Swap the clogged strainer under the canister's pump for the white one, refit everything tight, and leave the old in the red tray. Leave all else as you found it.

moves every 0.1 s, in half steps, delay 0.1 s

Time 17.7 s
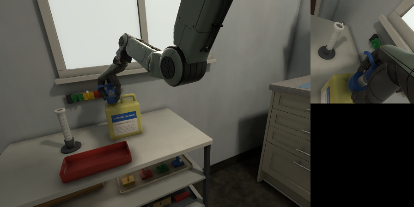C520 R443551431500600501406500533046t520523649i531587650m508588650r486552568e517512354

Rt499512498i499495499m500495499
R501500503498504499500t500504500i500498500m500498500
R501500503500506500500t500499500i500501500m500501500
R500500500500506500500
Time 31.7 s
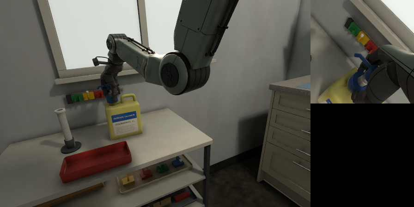C520 R443550432501600501429500570047t520522649i531588650m508588650r486550569e518515348

R503498499497438501500
R502498501499446502500
R502498501500468500500
hold
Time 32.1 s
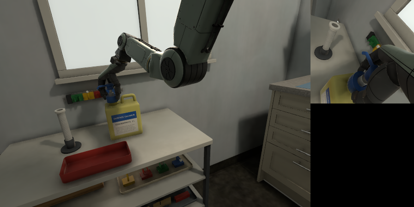C520 R443550432500600501407500537047t520522649i531588650m508588650r486551568e517513354

hold
Rt500511498i499493499m500494498r500501500
R503498499498502499500t500504500i500498500m500498500
R503498499498504499500t500499500i500501500m500501500r500499500
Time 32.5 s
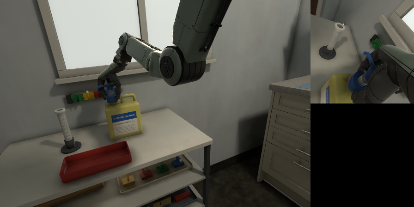C520 R443550432500600501406500533047t520522649i531588650m509589650r486551568e517512355

R502500501500506500500r500499500
R502500501500508500500t500499500
R500500500500514500500t500499500i500501500m500501500
R500500500500532500500t500497500i500503500m500502500
